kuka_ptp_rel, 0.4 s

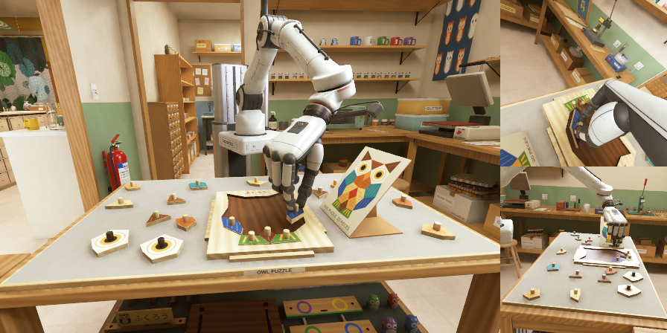R joints 10 46 79 -64 62 83, 731 -249 896, 0 -2 -100, 14 -99 2, 1, tips 22 49 177, 23 78 178, 9 63 92, -15 60 81, -31 59 74. Torso joints 545. Base. Camera 1107 -564 1119, -85 45 -27, 48 88 -1

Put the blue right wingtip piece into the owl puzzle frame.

PTP_REL {A1 -0.06, A2 0.13, A3 0.59, A4 -0.53, A5 -1.09, A6 1.12}
GRIP(0.0)
